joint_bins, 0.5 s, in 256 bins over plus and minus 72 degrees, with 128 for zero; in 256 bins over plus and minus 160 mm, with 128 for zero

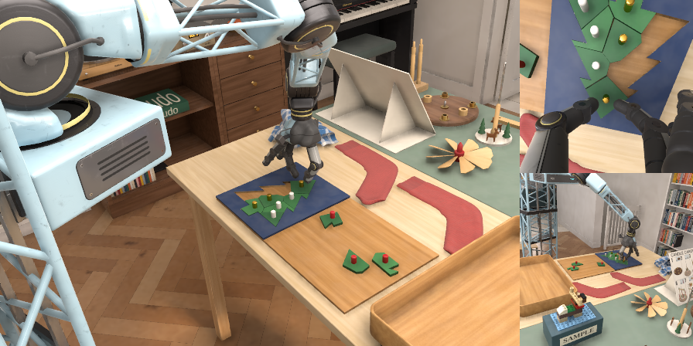R joints 16 95 48 62 -67 55 -41, 817 98 60, -11 0 -99, 19 98 -2, 25, tips 0 -25 176, 30 119 162, 0 23 178, -30 120 161. Torso joints 852. Camera -253 -632 861, 66 55 -52, 59 -80 -9

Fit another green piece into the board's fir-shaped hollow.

144 118 121 152 126 113 173 43 128 128 128 128 128 127 128 128 128 128 130 126 128
